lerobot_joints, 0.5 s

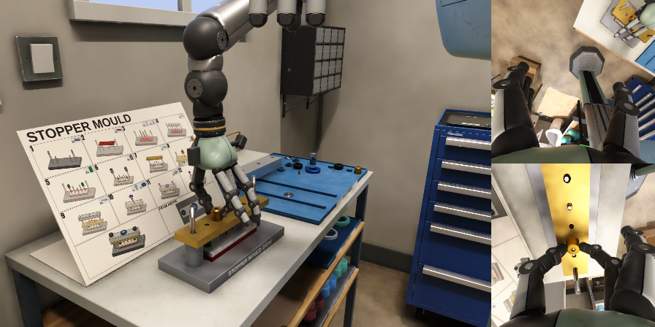R joints 85 8 -113 78 -65 4 8, 513 -10 110, -7 3 -100, -89 44 8, 17, tips 0 -18 145, 23 78 144, 0 16 146, -23 89 140. L joints 152 49 -126 136 -74 36 -100, 373 242 446, 0 0 -100, 0 -100 0, 126, tips 0 76 145, 23 -74 147, 0 -74 147, -23 -74 147. Torso joints 927. Base. Camera 355 640 418, 15 -94 -31, -99 -15 1
{"right_j1.pos": 84.7, "right_j2.pos": 7.7, "right_j3.pos": -113.1, "right_j4.pos": 78.3, "right_j5.pos": -65.0, "right_j6.pos": 3.6, "right_j7.pos": 8.2, "right_grip.pos": 13, "right_thumb_x.pos": 0.0, "right_thumb_y.pos": -17.9, "right_thumb_z.pos": 144.5, "right_index_x.pos": 23.0, "right_index_y.pos": 78.3, "right_index_z.pos": 144.4, "right_middle_x.pos": 0.0, "right_middle_y.pos": 16.4, "right_middle_z.pos": 146.0, "right_ring_x.pos": -23.0, "right_ring_y.pos": 88.7, "right_ring_z.pos": 140.3, "left_j1.pos": 151.6, "left_j2.pos": 49.5, "left_j3.pos": -125.8, "left_j4.pos": 136.1, "left_j5.pos": -73.6, "left_j6.pos": 35.9, "left_j7.pos": -100.5, "left_grip.pos": 100, "left_thumb_x.pos": 0.0, "left_thumb_y.pos": 75.7, "left_thumb_z.pos": 144.9, "left_index_x.pos": 23.0, "left_index_y.pos": -74.0, "left_index_z.pos": 146.6, "left_middle_x.pos": 0.0, "left_middle_y.pos": -74.0, "left_middle_z.pos": 146.6, "left_ring_x.pos": -23.0, "left_ring_y.pos": -74.0, "left_ring_z.pos": 146.6, "t1.pos": 927.1, "forward.pos": 0.0, "left.pos": 0.0, "turn_left.pos": 0.0}

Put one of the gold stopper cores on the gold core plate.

{"right_j1.pos": 84.7, "right_j2.pos": 7.7, "right_j3.pos": -113.0, "right_j4.pos": 78.4, "right_j5.pos": -65.0, "right_j6.pos": 3.6, "right_j7.pos": 8.2, "right_grip.pos": 18, "right_thumb_x.pos": 0.0, "right_thumb_y.pos": -21.4, "right_thumb_z.pos": 144.8, "right_index_x.pos": 23.0, "right_index_y.pos": 80.3, "right_index_z.pos": 143.4, "right_middle_x.pos": 0.0, "right_middle_y.pos": 19.1, "right_middle_z.pos": 146.3, "right_ring_x.pos": -23.0, "right_ring_y.pos": 89.4, "right_ring_z.pos": 140.0, "left_j1.pos": 151.6, "left_j2.pos": 49.5, "left_j3.pos": -125.8, "left_j4.pos": 136.1, "left_j5.pos": -73.6, "left_j6.pos": 35.9, "left_j7.pos": -100.5, "left_grip.pos": 100, "left_thumb_x.pos": 0.0, "left_thumb_y.pos": 75.7, "left_thumb_z.pos": 144.9, "left_index_x.pos": 23.0, "left_index_y.pos": -74.0, "left_index_z.pos": 146.6, "left_middle_x.pos": 0.0, "left_middle_y.pos": -74.0, "left_middle_z.pos": 146.6, "left_ring_x.pos": -23.0, "left_ring_y.pos": -74.0, "left_ring_z.pos": 146.6, "t1.pos": 927.2, "forward.pos": 0.1, "left.pos": 0.2, "turn_left.pos": 0.0}
